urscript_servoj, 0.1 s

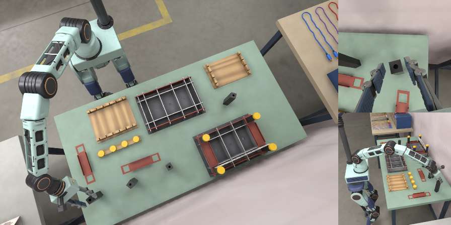R joints 29 59 3 55 28 47 -64, 757 -251 991, 50 18 -85, 34 -94 0, 50. Torso joints 409. Base. Camera 723 160 2031, -20 10 -98, 38 92 2
servoj([0.5025, 1.0338, 0.0593, 0.9575, 0.4950, 0.8188, -1.1131])
rq_move(163)
set_torso([0.409])
set_base([0.000, 0.000, 0.0000])

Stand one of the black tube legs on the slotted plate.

servoj([0.5080, 1.0724, 0.0716, 0.9590, 0.5003, 0.7801, -1.1355])
